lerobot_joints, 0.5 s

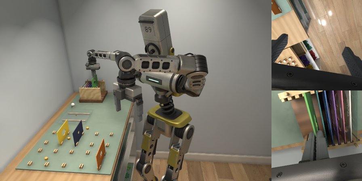R joints 86 119 -87 49 -86 91 -107, 8 -766 207, 3 2 -100, 61 -80 0, 2. L joints 134 26 -121 67 -51 99 -147, 500 197 431, 0 0 -100, 0 100 0, 110. Torso joints 446. Base. Camera 994 746 860, -64 -65 -41, -70 71 -4
{"right_j1.pos": 85.8, "right_j2.pos": 119.2, "right_j3.pos": -86.8, "right_j4.pos": 49.0, "right_j5.pos": -86.2, "right_j6.pos": 91.4, "right_j7.pos": -107.4, "right_grip.pos": 2, "left_j1.pos": 134.2, "left_j2.pos": 26.1, "left_j3.pos": -120.7, "left_j4.pos": 67.0, "left_j5.pos": -51.5, "left_j6.pos": 98.7, "left_j7.pos": -146.9, "left_grip.pos": 100, "t1.pos": 446.0, "forward.pos": 0.0, "left.pos": 0.0, "turn_left.pos": 0.0}

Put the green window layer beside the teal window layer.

{"right_j1.pos": 92.7, "right_j2.pos": 119.1, "right_j3.pos": -102.2, "right_j4.pos": 51.1, "right_j5.pos": -84.3, "right_j6.pos": 81.6, "right_j7.pos": -105.7, "right_grip.pos": 0, "left_j1.pos": 134.2, "left_j2.pos": 26.2, "left_j3.pos": -120.7, "left_j4.pos": 67.0, "left_j5.pos": -51.5, "left_j6.pos": 98.6, "left_j7.pos": -146.9, "left_grip.pos": 100, "t1.pos": 445.8, "forward.pos": 0.1, "left.pos": 0.0, "turn_left.pos": 0.0}
